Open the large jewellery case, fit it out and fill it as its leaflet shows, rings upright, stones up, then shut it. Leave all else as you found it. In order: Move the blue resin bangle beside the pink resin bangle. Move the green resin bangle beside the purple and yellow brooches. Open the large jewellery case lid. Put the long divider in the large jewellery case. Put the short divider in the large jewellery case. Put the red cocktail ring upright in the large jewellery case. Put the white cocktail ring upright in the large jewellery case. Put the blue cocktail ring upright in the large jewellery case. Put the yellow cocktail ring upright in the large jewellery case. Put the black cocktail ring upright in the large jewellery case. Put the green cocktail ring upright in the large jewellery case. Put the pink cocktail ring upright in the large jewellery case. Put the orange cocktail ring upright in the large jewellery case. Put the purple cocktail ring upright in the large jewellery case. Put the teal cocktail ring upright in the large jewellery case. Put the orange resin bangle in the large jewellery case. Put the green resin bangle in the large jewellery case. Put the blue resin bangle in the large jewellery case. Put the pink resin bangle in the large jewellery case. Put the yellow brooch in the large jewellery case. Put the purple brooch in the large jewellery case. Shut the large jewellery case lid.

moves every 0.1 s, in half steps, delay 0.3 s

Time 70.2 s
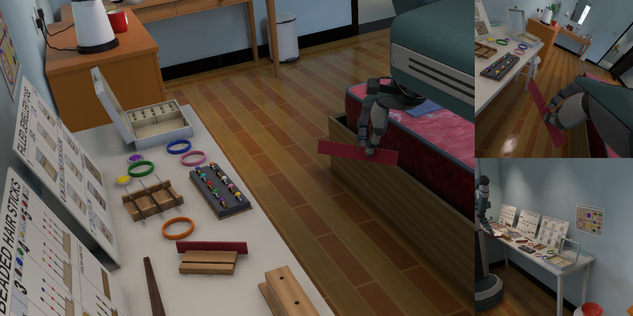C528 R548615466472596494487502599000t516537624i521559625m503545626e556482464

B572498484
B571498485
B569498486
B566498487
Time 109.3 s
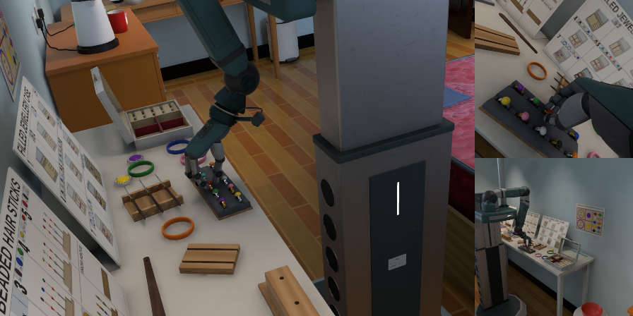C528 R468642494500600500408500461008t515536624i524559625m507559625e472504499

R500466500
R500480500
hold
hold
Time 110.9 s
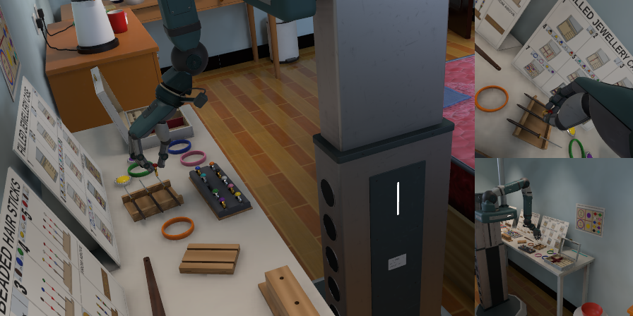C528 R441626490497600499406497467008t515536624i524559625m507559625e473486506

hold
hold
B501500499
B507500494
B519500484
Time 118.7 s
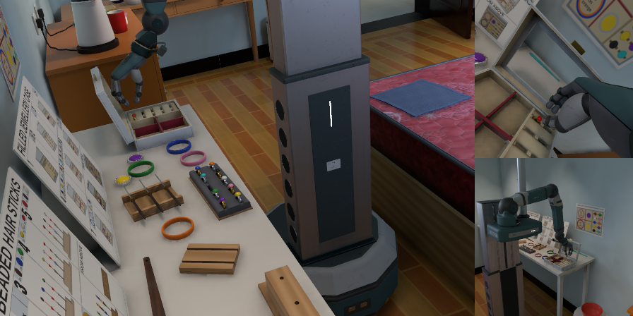C528 R406630601497600499406497467015t515532624i524562625m507562625e453492622

R541502505500498500500
R559502507500496500500
R572502508501496497500
R583504508501496497500
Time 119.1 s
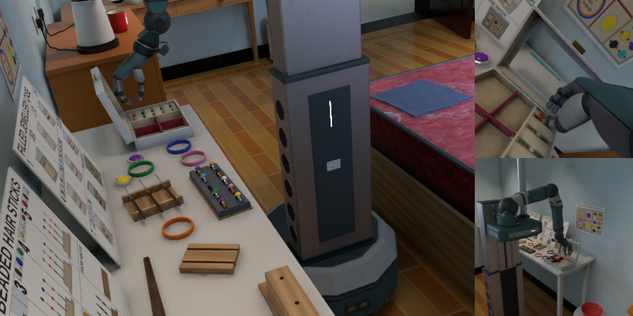C528 R409630602497600499406497466015t515532624i524562625m507562625e453492622

R585504507501494497500
R583504508501494497500
R574504507501494497500
R558504505
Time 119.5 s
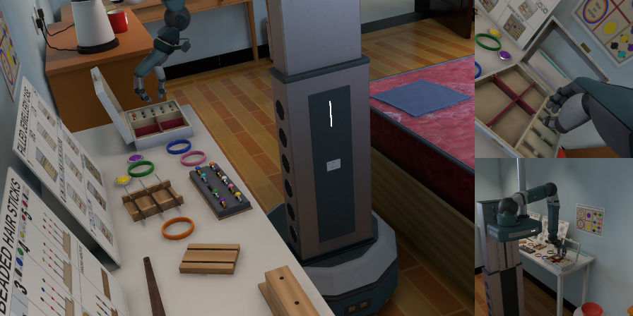C528 R425631604498600499407498463016t515531624i524562625m507563625e455490620

R538502502499498498500
R520500501
hold
hold
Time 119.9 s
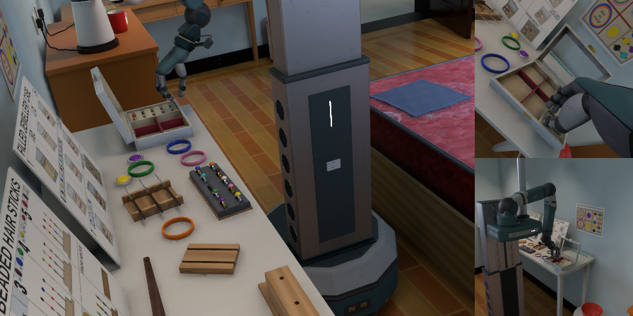C528 R439631605499600500408499460016t515531624i524562625m507563625e456491617

hold
B498500500
B492500500
B483500500
B474500500
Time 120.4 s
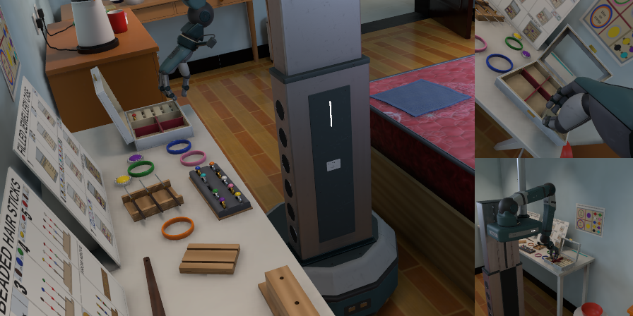C528 R440631605500600500408500460016t515531624i524562625m507563625e456491616

R501500497 B465500500
B458500499
B451500499
B445500499
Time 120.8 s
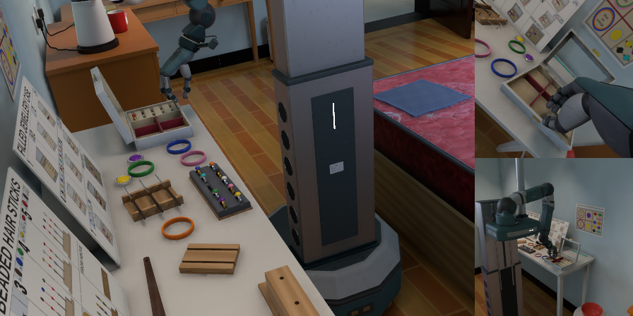C528 R442631599500600499408500460016t515531624i524562625m507563625e458491610

B439500499
B435500498
B432500498
B431500498
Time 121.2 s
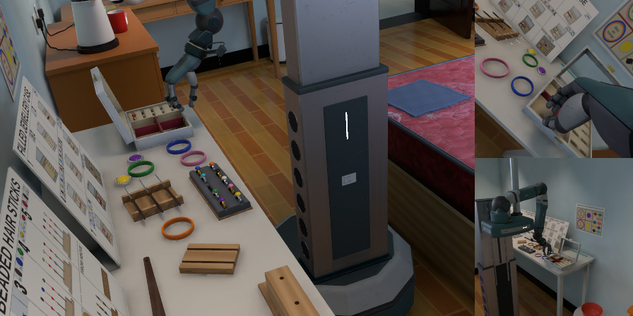C528 R449631580500600499408500460016t515531624i524562625m507563625e465491591

B430500498
B431500498
B432500498
B435500498
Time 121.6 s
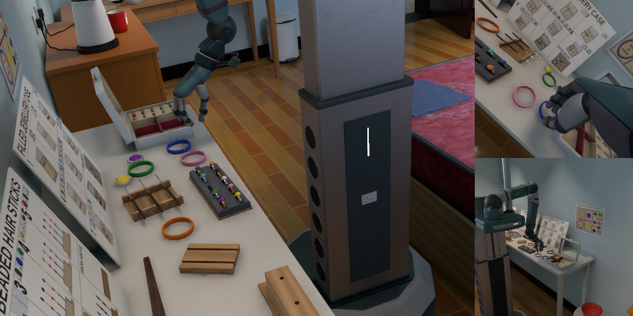C528 R458631552500600500408500461016t515531624i524562625m507563625e474491563

B439500498
B445500499
B451500499
B458500499
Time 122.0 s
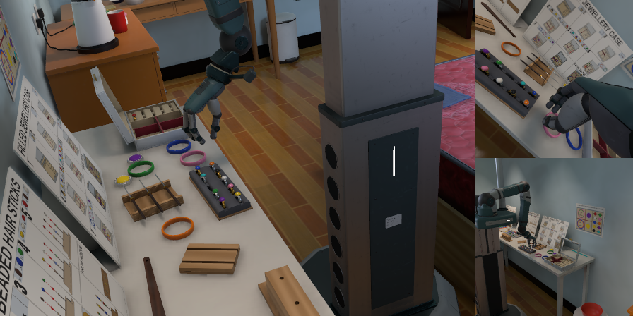C528 R467631525500600500408500461016t515531624i524562625m507563625e483491536

B466500499
B474500499
B483500499
B492500500
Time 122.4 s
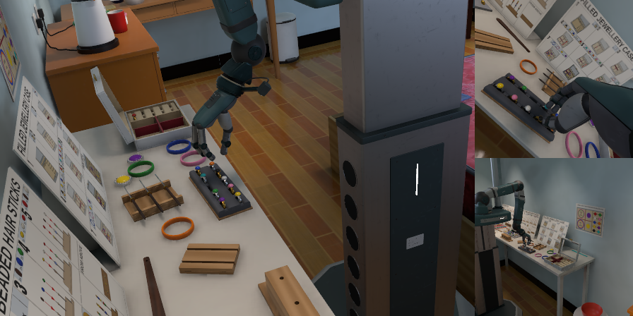C528 R474631504500600500408500461016t515531624i524562625m507563625e490491515

hold
hold
R501518504
R501536504
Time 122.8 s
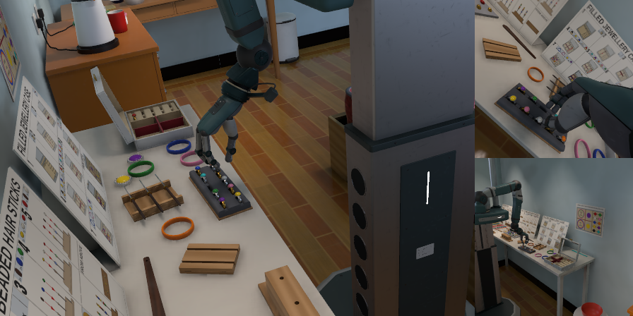C528 R476631497500600500408500462016t515531624i524562625m507563625e492491508

R500542504500502500500
R500540504
R501532502
R500522500
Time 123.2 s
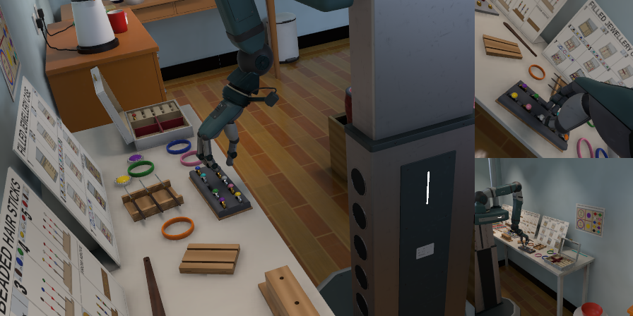C528 R477635497500600500408500462016t515531624i524562625m507563625e491495508

R502512499
hold
hold
hold
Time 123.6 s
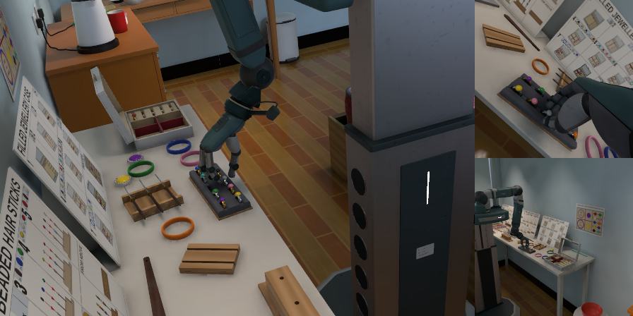C528 R476642498500600500407500462016t515531624i524562625m507563625e490502508

Rt500505500i500496500m500495500
hold
Ri500496500
Ri499499500
Rt501502499
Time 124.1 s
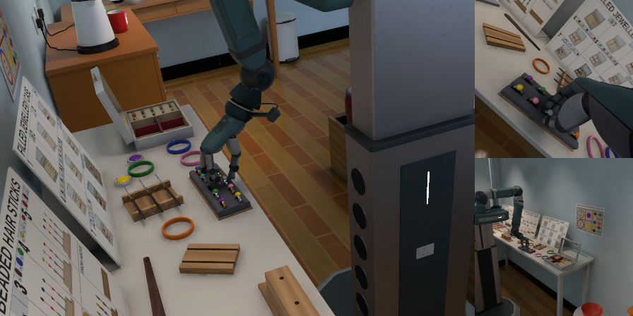C528 R477643498500600500407500462012t515533624i524560625m507560625e490503508

Rt501503499i500499499
hold
Rt500502500i500498500
Rm500498499
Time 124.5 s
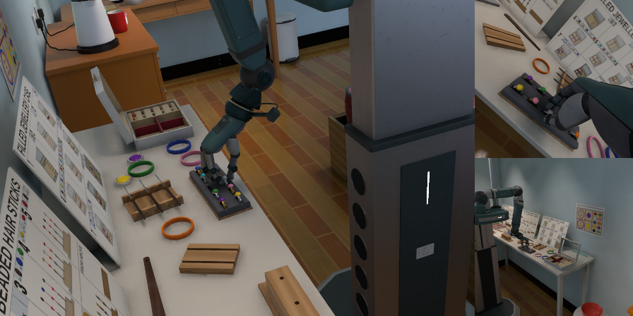C528 R477643498500600500407500462008t515535624i523559625m507558625e490503508

hold
hold
R500490500
R500478500
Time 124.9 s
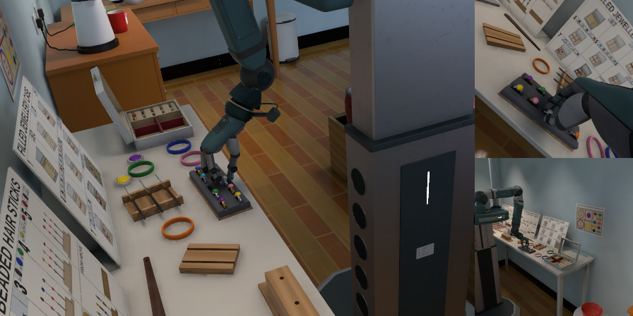C528 R477643498500600500407500462008t515536624i524558626m507558625e490503508

R500466500
R500460500
R500460500
R500466500
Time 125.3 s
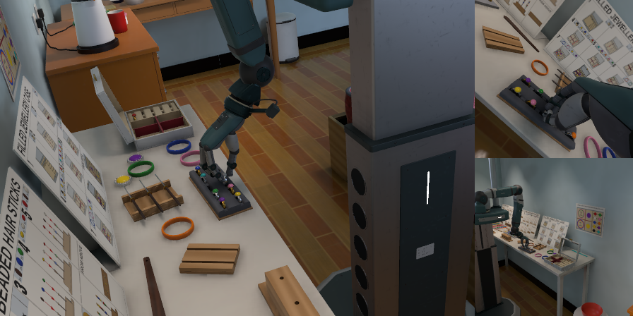C528 R476639498500600500407500462008t515535625i524558626m507558625e491500508

R500480500
R500492500
hold
hold
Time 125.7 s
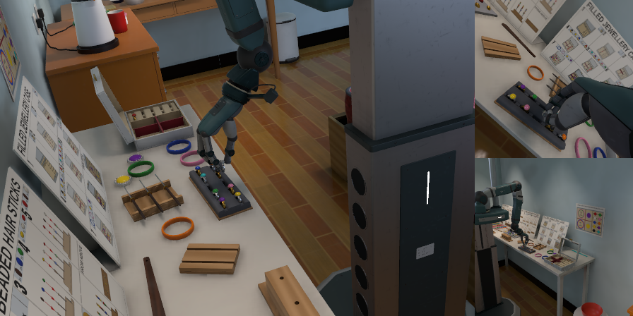C528 R476632498500600500407500462008t515535625i524558626m507558625e492492508

R480500497
R455498494500502500500
R431496493500504500500t499503499m499499500
R414496495500506500500
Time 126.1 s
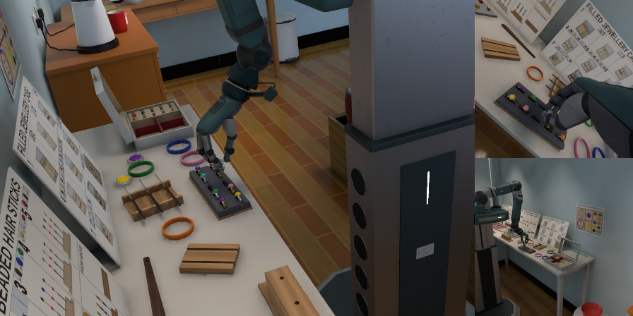C528 R476631498500600500407500462008t515535625i524558626m507558625e492491508

R408496496500506500500
R413496498500506500500
R433496499500504500500
R454496499
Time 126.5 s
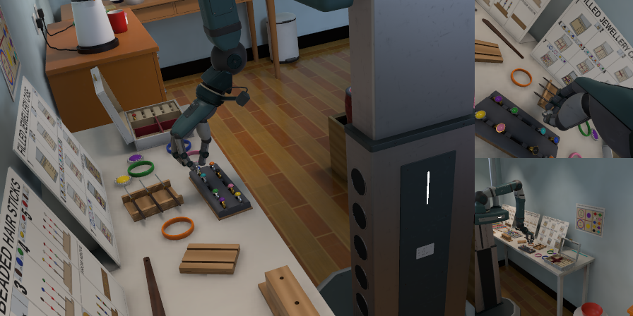C528 R460631496500600500406500466007t514536624i524558626m506558625e491490511

R478498500499502503500
hold
R501500502
hold
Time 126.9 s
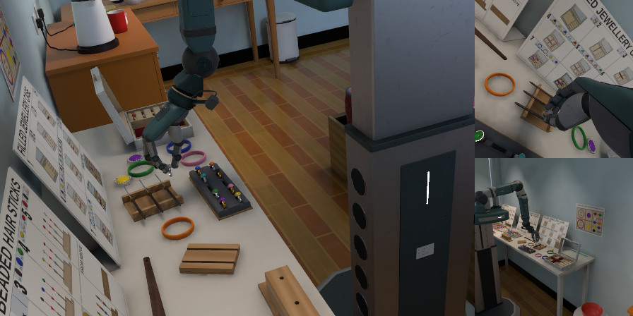C528 R447630496500600500405500468007t514536624i524558626m506558625e490491514

hold
B504500500
B512500500
B521500500
B530500500
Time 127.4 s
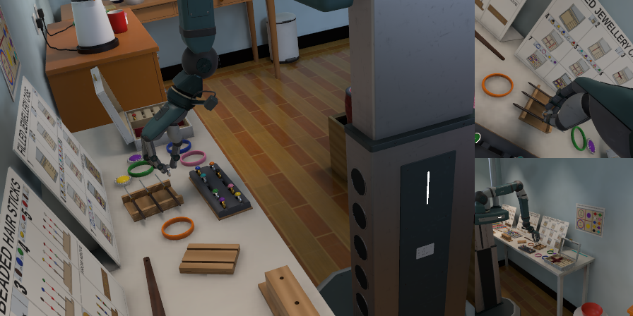C528 R447630496499600500405499469007t514536624i524558626m506558625e490491514

B538500501
B546500501
B552500501
B558500501
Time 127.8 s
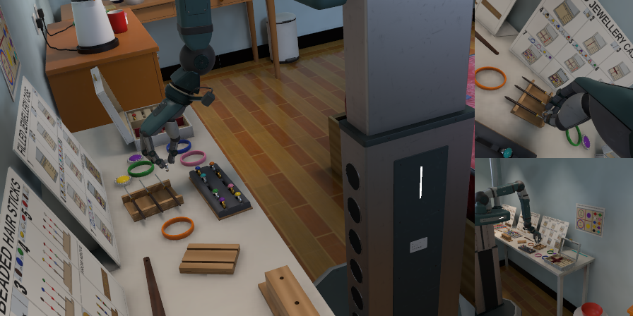C528 R444630504499600500405499469007t514536624i524558626m506558625e487491522

B562500501
B566500501
B568500502
B569500502
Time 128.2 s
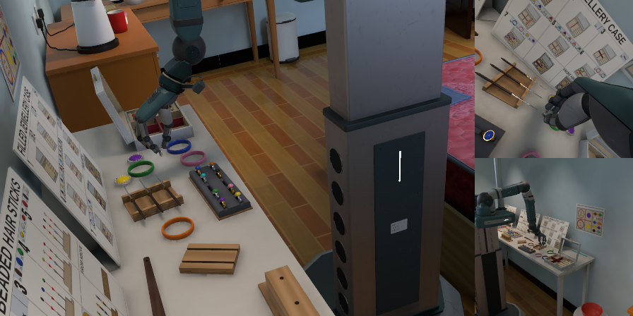C528 R438630525499600500405499469007t514536624i524558626m506558625e481491543

B570500501
B570500501
B566500501
B563500501
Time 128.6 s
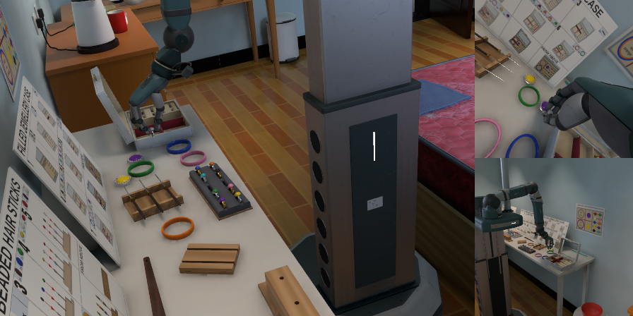C528 R429630552499600500405499468007t514536624i524558626m506558625e472491570

B559500501
B553500501
B547500501
B540500501
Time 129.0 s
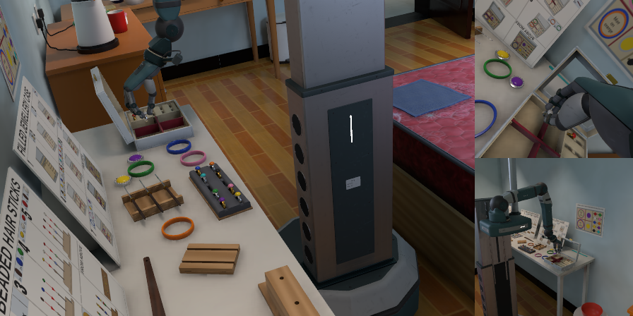C528 R419630579499600500405499468007t514536624i524558626m506558625e462491598

B533500501
B524500501
B515500500
B506500500
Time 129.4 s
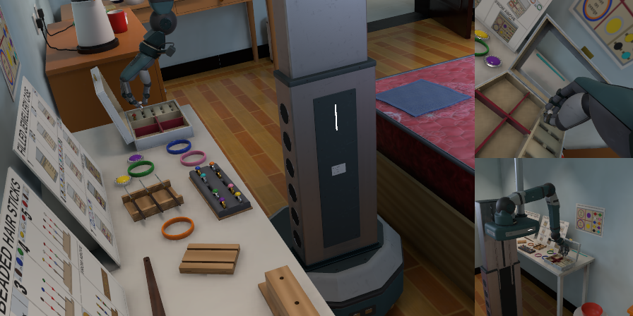C528 R413630599499600500405499468007t514536624i524558626m506558625e456491617

hold
hold
hold
hold
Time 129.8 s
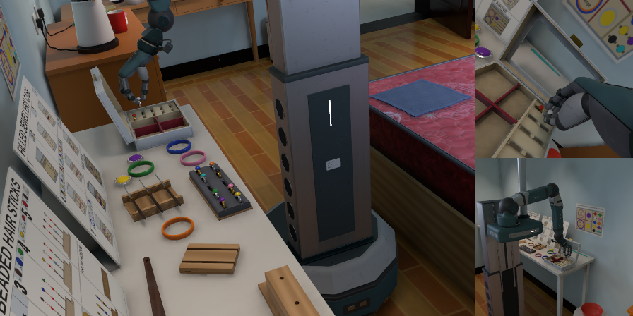C528 R410630606499600500405499467007t514536624i524558626m506558625e453491624

R505516496500498500500t501503499i500498499
R511530489t501504499i499497499m500498499
R509534490500498500500
R503530497t500505499m500497499
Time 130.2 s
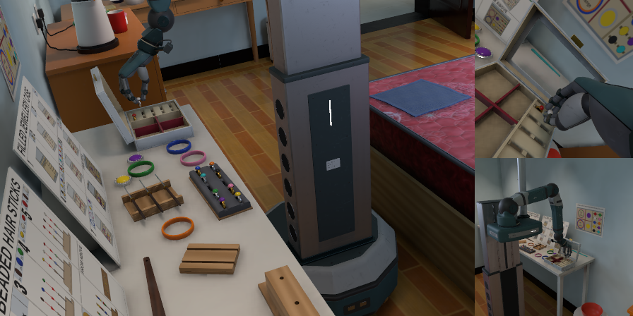C528 R411630606499600500405499467007t514536624i524558626m506558625e453491624

R502524499i500497499
R502518499
R502516499
R500512500t501504499m500499499
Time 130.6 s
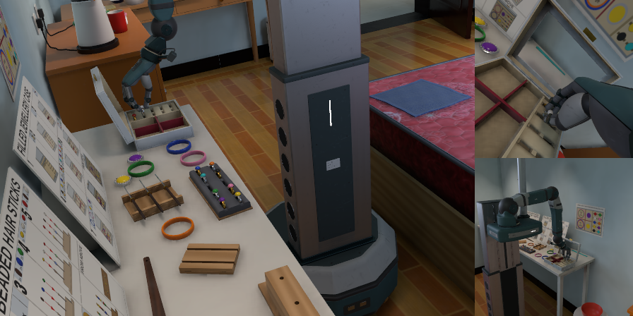C528 R412637604499600500406499466006t514536624i523557625m506558625e453498623

R501506502t501503499i499498499
Rt500502499
Ri499499500
Rt500504499i500498500m500498500
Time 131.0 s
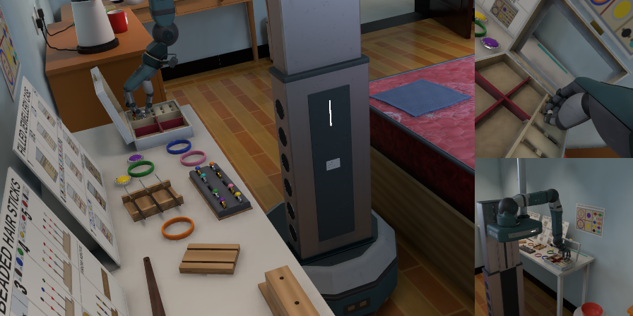C528 R412640604499600500406499466006t514536624i524557625m506557625e452501622

R500500500
Rt500501500i500499500m500499500
Rt500498500i500501499m500501499
Rt500496500i500503499m500504499
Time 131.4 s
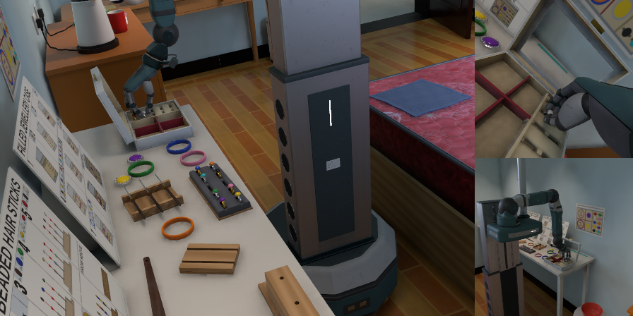C528 R412641604499600500406499466007t514536624i523557625m506558625e452501622

hold
hold
Ri500502501
Rt501500500m500500501
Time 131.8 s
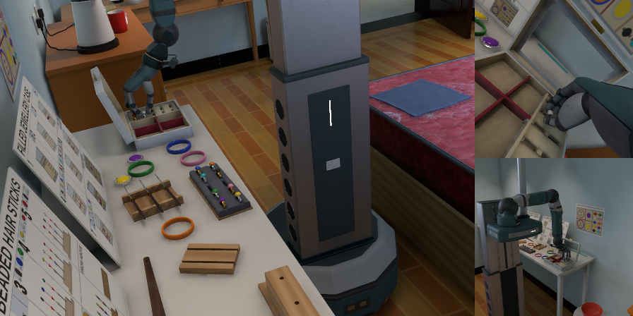C528 R412641604499600500406499466009t514534624i524558625m506559625e452501622

hold
R502492499
R502480499
R500466500
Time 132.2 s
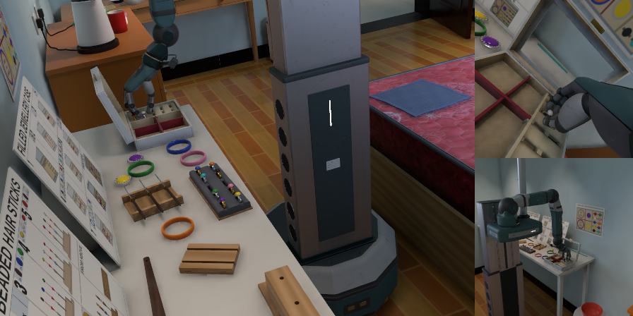C528 R412641604499600500406499466014t514532624i524561625m506562625e452501622

R500456500
R500458500
R500466500
R500480500
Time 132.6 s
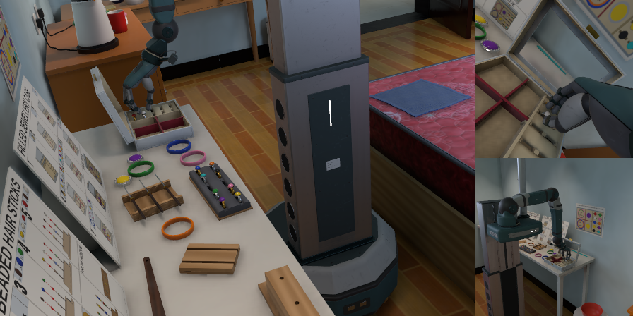C528 R412637604499600500406499466014t515532624i524561626m506561626e453497623

hold
hold
hold
hold
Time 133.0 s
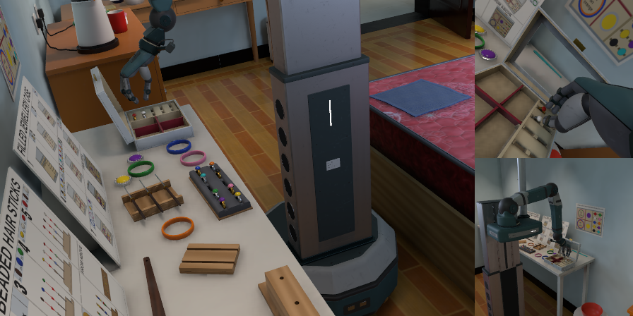C528 R412629604499600500406499466014t515532624i524561626m506561626e454490623

R521502498500498500500t500499500i500501500m500501500
R544504497500496500500
R562506495500494500500
R571506493500492500500
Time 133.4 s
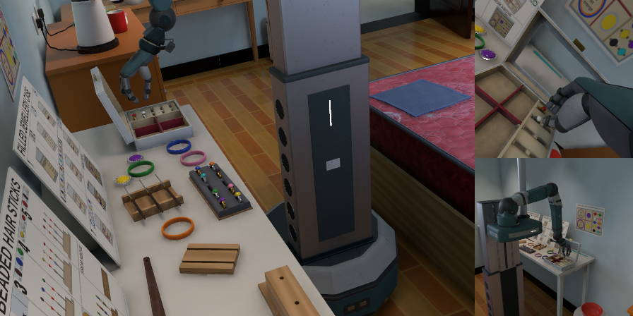C528 R412629604499600500406499466014t515532624i524561626m506561626e454490623

R562506495500492500500
R545506495
R523504497499498498500
R506500500
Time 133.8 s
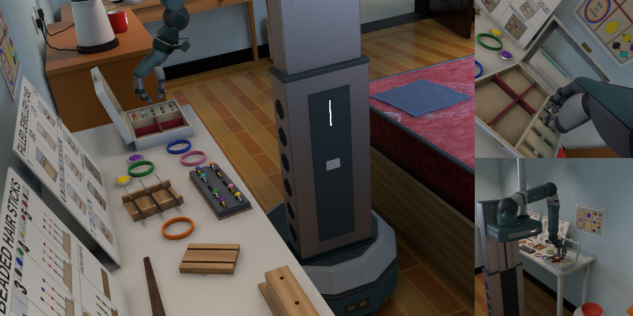C528 R424631603499600500407499462016t515531624i524562626m506562626e455490620

hold
hold
hold
B498500500
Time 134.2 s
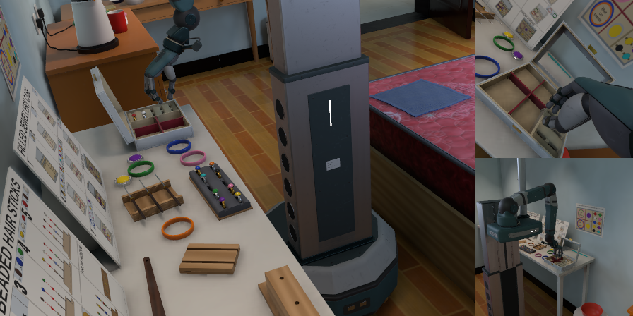C528 R430631603500600500408500460016t515531624i524562626m506562626e456491618

B493500500
B483500500
B472500500
B462500500
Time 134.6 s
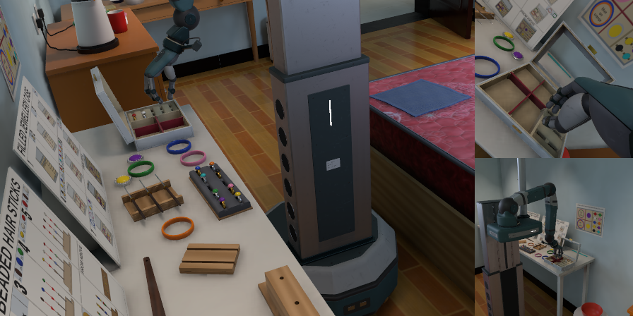C528 R430631602500600500408500460016t515531624i524562626m506562626e456491618

B454500500
B448500500
B441500500
B437500500
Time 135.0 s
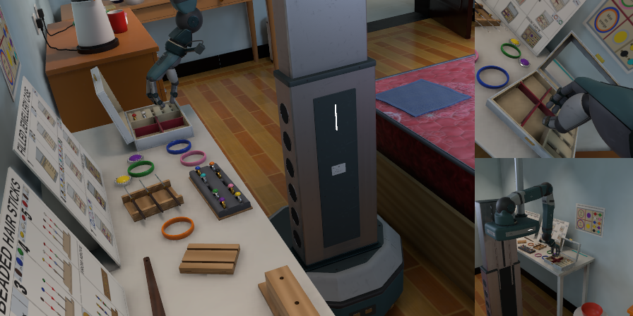C528 R434631592500600500408500460016t515531624i524562626m506562626e460491607

B433500500
B432500499
B432500499
B434500500
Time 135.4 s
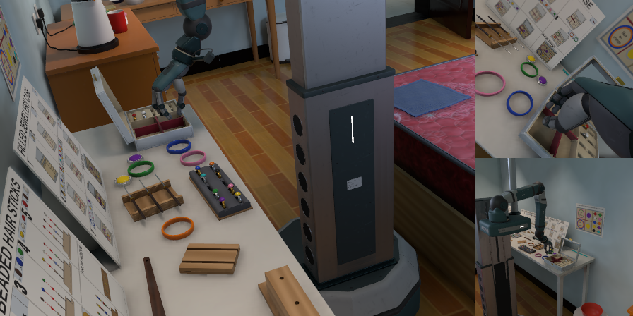C528 R442631568500600500408500460016t515531624i524562626m506562626e468491584

B438500500
B443500500
R501500502 B449500500
B456500500
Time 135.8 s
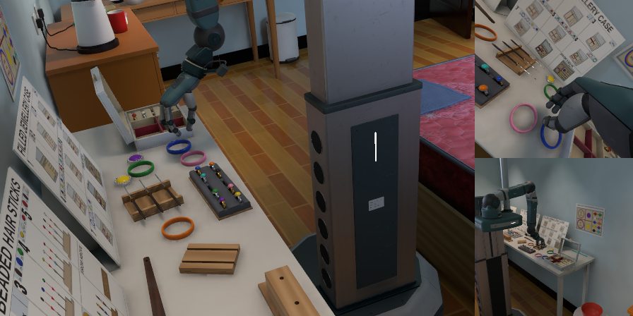C528 R451631540500600500408500460016t515531624i524562626m506562626e477491556

B465500500
B474500500
B485500500
B494500500
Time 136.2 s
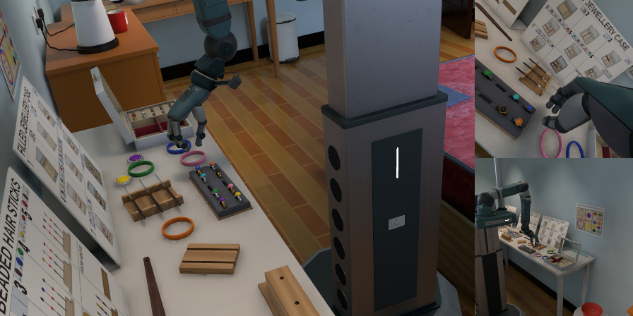C528 R459631519500600500408500460016t515531624i524562626m506562626e484491534

hold
hold
hold
R500502500500500500500
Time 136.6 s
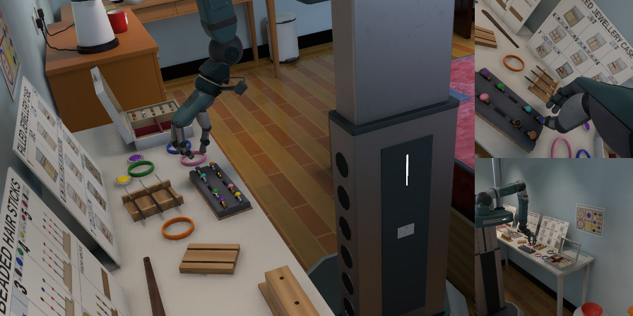C528 R461631512500600500408500460016t515531624i524562626m506562626e487491527

R499518503
R497534503
R496542501
R496540501500502500500
